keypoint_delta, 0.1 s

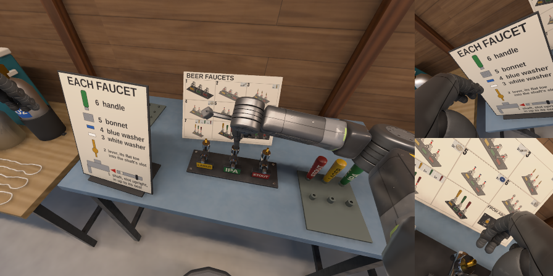R 106 453 430, 0 100 0, 26 0 97, 37, tips 15 21 124, 24 72 125, 6 73 125, -10 40 66, -22 39 59. L -323 196 220, 0 100 0, 16 0 -99, 96, tips 15 12 123, 21 -106 124, 4 -106 125, -13 -107 122, -28 -104 102. Base. Head -9 45. Camera 619, 0 71 70, 100 0 0

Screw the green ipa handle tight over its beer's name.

R537468501503499488496502504t500496500i500504500m500504500r500500500l500500500 L500500500 B500500500
